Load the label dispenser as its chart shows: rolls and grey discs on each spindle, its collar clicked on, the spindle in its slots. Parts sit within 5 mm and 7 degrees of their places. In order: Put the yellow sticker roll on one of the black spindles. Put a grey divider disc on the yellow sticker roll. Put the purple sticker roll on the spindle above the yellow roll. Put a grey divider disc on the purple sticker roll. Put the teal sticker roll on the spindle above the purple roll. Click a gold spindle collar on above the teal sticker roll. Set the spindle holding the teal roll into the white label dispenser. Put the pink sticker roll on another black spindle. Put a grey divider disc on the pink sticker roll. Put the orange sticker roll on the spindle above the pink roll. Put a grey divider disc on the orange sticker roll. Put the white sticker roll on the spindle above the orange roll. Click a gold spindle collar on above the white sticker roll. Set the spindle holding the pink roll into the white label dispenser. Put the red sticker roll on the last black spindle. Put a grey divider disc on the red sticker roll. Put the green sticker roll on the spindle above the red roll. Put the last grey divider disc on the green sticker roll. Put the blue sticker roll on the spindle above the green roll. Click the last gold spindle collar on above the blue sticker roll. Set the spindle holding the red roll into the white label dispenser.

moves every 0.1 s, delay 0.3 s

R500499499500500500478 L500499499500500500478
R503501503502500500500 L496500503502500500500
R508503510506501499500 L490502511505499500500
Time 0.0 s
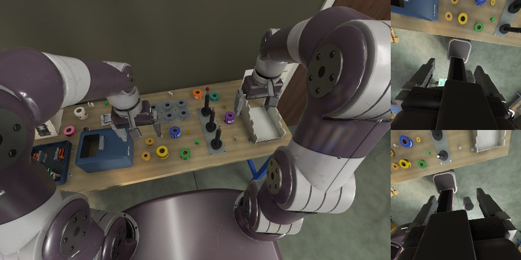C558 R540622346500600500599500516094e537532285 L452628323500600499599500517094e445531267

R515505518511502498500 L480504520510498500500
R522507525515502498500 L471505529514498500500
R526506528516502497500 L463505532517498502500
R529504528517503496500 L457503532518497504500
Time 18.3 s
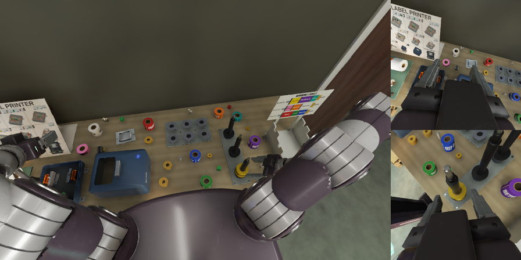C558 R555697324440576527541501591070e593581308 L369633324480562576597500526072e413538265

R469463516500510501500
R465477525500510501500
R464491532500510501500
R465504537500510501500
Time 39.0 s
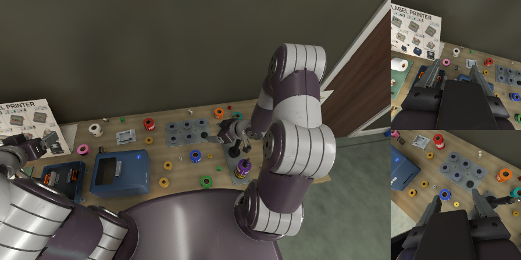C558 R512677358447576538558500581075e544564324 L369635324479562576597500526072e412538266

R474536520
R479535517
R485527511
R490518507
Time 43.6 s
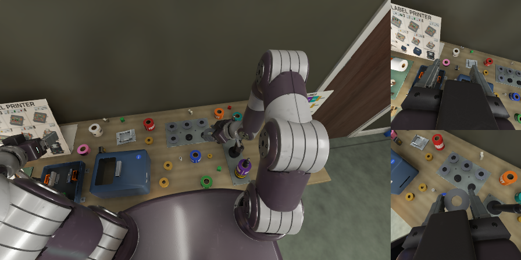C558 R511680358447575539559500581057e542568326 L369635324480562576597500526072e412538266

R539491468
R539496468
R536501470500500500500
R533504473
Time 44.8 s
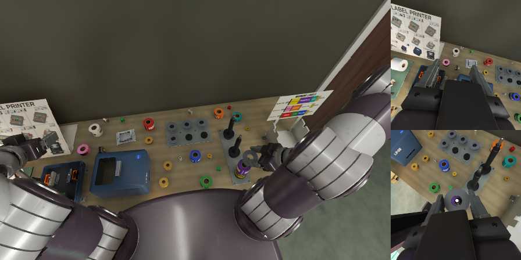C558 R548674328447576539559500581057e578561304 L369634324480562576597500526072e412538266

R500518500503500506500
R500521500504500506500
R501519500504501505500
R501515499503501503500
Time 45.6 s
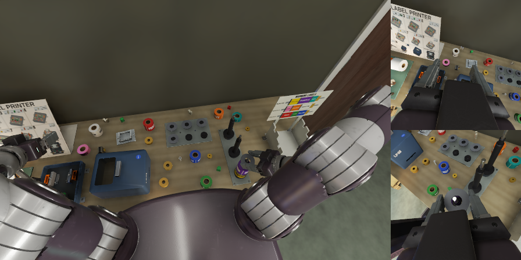C558 R547684328440568543559501581057e587576306 L369634324480562576597500526072e412538266

R497503502
R499504500497500496500
R501506499495500493500
R500504499497500495500
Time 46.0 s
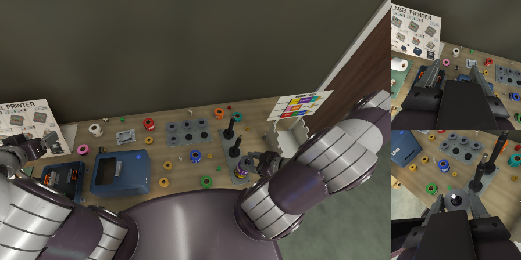C558 R548687328440568542558501581057e589579307 L369634324480562576597500526072e412538266

R500501499499500498500
hold
hold
R500505500499500498500
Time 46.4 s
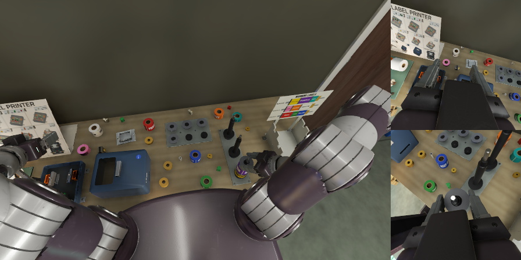C558 R547689328444573539558501581057e585578309 L369634324480562576597500526072e412538266

R499511500498500497500
R500512499498500498500
R500510499499500499512
R500506499
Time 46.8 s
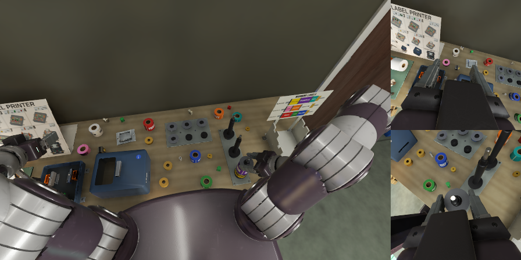C558 R547690328445574538559501581057e585578310 L369634324480562576597500526072e412538266

hold
hold
hold
hold
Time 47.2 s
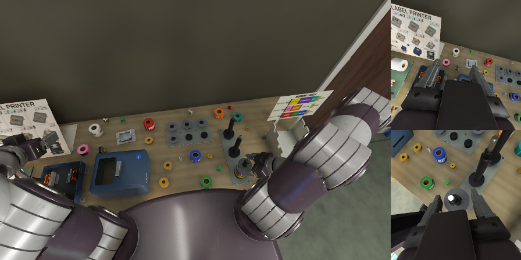C558 R547695328447576537558501581069e585582311 L369635324480562576597500526072e412538266

hold
R505493496
R511485492
R517474492
R520465495
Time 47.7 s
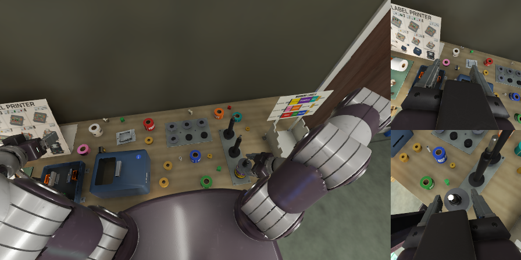C558 R547695328447576537558501581069e585582311 L369635324480562576597500526072e412538266

R518461507
R513462522
R508468536499503500500
R505476546500506500500
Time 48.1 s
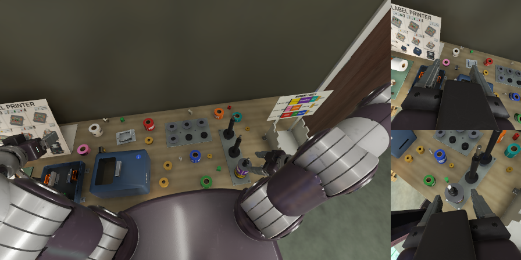C558 R555682326448576538559501581069e586571304 L369634324480561576597500526072e412538266

R503485551501510501500
R502494554501514501500
R500503554501515500500
R499510553501515500500
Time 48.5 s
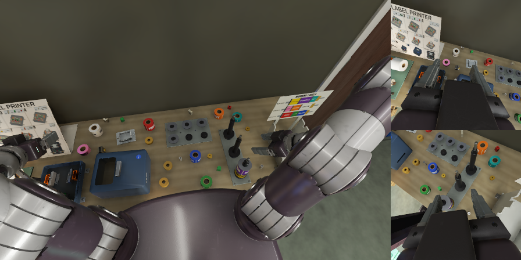C558 R559669343450577541564501577069e578558306 L369635324480562576597500526072e412538266

R499516551501516500500
R499520550501516499500
R499525547501516499500
R498528544501516500500
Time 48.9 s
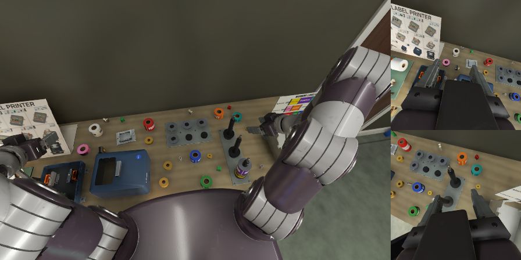C558 R558672366460576551579501561069e571561316 L369634324480562576597500526072e412538266

R498532542501516499500
R498534539501516499500
R498535535501516499500
R499533530501514499500
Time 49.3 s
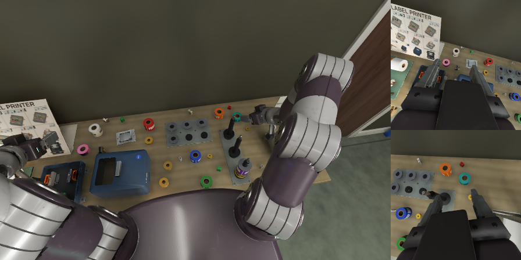C558 R557682384471576558590501544069e565573328 L369635324480562576597500526072e412538266

R499526521501511499500
R499517512501507499500
R500508505501504500500
R500502501
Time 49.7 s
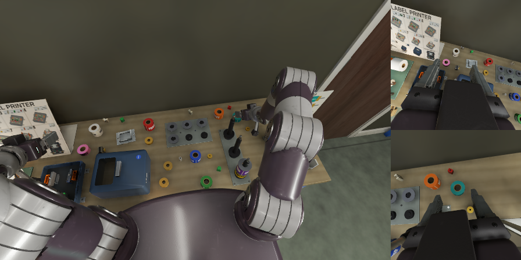C558 R556698401486576564598500521069e558589337 L369635324480562576597500526072e412538265

hold
hold
R499507503
R497517507
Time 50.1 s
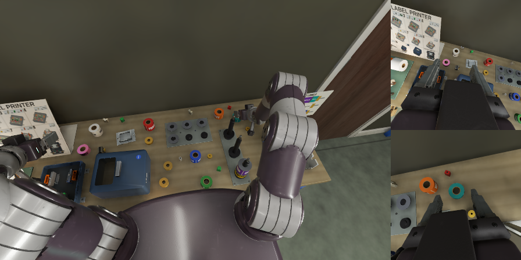C558 R556702404490575565599500516069e556594339 L369635324480562576597500526072e412538265

R497526512
R497531515
R497529513
R498522509
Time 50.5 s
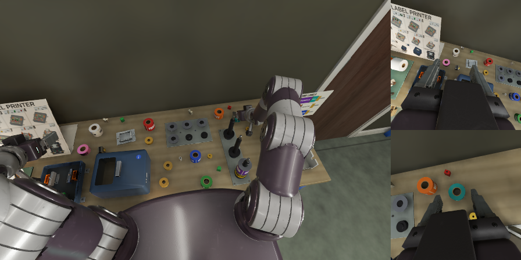C558 R555707406490576565599500516069e555598340 L369635324480562576597500526072e412538266

R499515507
R500512505
R500507502
hold
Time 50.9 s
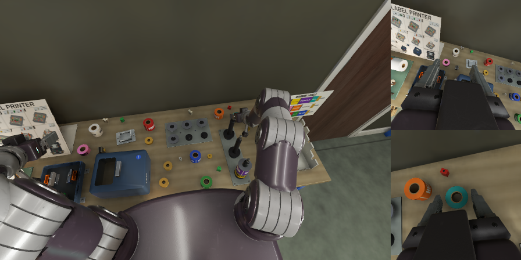C558 R554718411489576565599500516069e554613342 L369635324480562576597500526072e412538265

hold
R500498499500500500481
hold
hold
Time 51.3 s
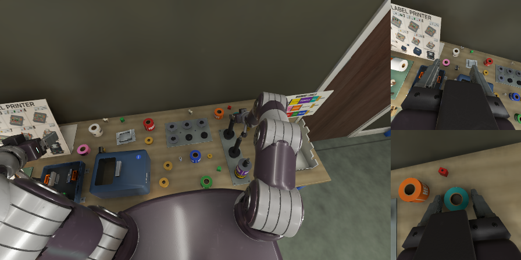C558 R554722413490575565599500516069e553617343 L369635324480562576597500526072e412538265

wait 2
R501499500500500500496
hold
R500499499
hold
